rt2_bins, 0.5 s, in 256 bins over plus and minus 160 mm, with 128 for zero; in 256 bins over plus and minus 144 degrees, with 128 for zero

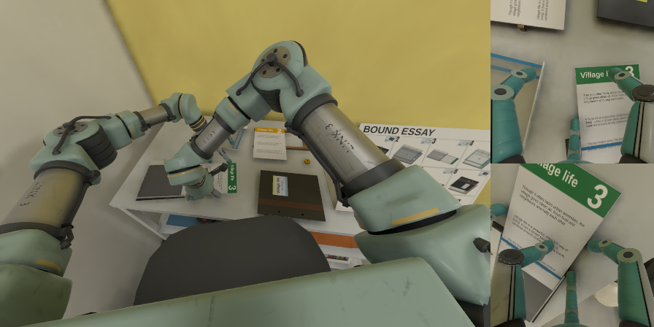R 418 87 803, 28 -5 -96, -96 8 -28, 62, tips 0 -40 147, 33 16 146, -35 18 146. L 570 15 828, -16 -45 -88, -90 -30 32, 120, tips 0 68 147, 59 -34 146, -62 -29 147. Base. Head -8 51. Camera 102 -9 1337, 62 -9 -78, -14 -99 0

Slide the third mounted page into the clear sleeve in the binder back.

0 133 118 159 130 130 132 139 128 128 128 128 131 129 129 130 127 135 162 164 128 127 133 39 128 128 128 128 128 128 131 124 128 128 128 128 128 128
